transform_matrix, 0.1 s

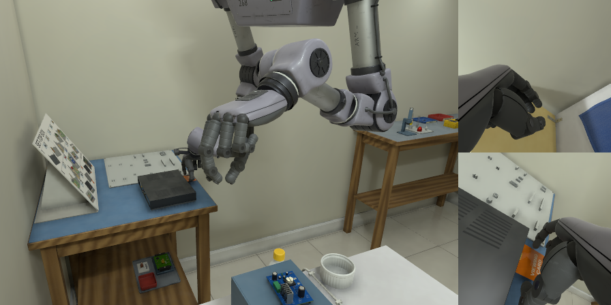R 82 -388 17, 3 -3 -100, -34 -94 2, 37, tips 15 10 115, 24 82 116, 5 43 74, -11 40 66, -27 38 60. L 437 314 372, 35 14 -93, -94 10 -34, 14, tips 15 -32 124, 22 -62 125, 5 -61 126, -11 -40 66, -27 -37 60. Base. Camera 702 666 566, -58 -74 -34, -79 62 1
right matrix: 0.941 -0.337 0.031 0.082 -0.336 -0.941 -0.029 -0.388 0.039 0.017 -0.999 0.017; gripper: 0.037; thumb: 0.015 0.010 0.115; index: 0.024 0.082 0.116; middle: 0.005 0.043 0.074; ring: -0.011 0.040 0.066; little: -0.027 0.038 0.060
left matrix: -0.049 -0.937 0.347 0.437 -0.985 0.103 0.138 0.314 -0.165 -0.335 -0.928 0.372; gripper: 0.014; thumb: 0.015 -0.032 0.124; index: 0.022 -0.062 0.125; middle: 0.005 -0.061 0.126; ring: -0.011 -0.040 0.066; little: -0.027 -0.037 0.060
base: 0.000 0.000 0.000

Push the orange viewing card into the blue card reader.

right matrix: 0.934 -0.338 0.118 0.058 -0.335 -0.941 -0.040 -0.364 0.125 -0.002 -0.992 0.019; gripper: 0.038; middle: 0.005 0.043 0.073
left matrix: -0.049 -0.937 0.346 0.437 -0.985 0.103 0.139 0.314 -0.165 -0.334 -0.928 0.372; thumb: 0.015 -0.031 0.124; index: 0.022 -0.061 0.125; ring: -0.012 -0.040 0.066; little: -0.027 -0.037 0.059
